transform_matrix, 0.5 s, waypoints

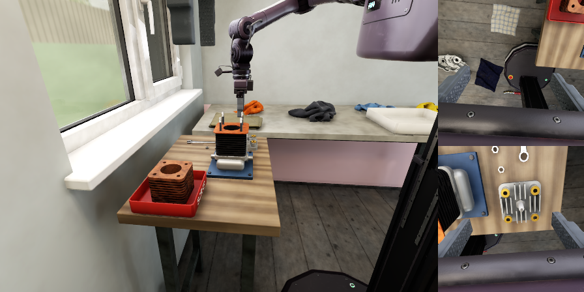R 409 -359 161, 0 1 -100, 0 -100 -1, 110. L 434 225 400, 0 0 -100, 0 -100 0, 110. Base. Camera 369 512 383, 14 -91 -40, -99 -14 -2
right matrix: 1.000 0.003 -0.003 0.409 0.003 -1.000 0.006 -0.359 -0.003 -0.006 -1.000 0.161; gripper: 0.110
left matrix: 1.000 -0.001 0.000 0.434 -0.001 -1.000 0.002 0.225 0.000 -0.002 -1.000 0.400; gripper: 0.110
base: 0.000 0.000 0.000

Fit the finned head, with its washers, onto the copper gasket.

right matrix: 1.000 0.003 0.000 0.400 0.003 -1.000 0.002 -0.379 0.000 -0.002 -1.000 0.084
left matrix: 1.000 -0.001 0.000 0.434 -0.001 -1.000 0.001 0.226 0.000 -0.001 -1.000 0.399
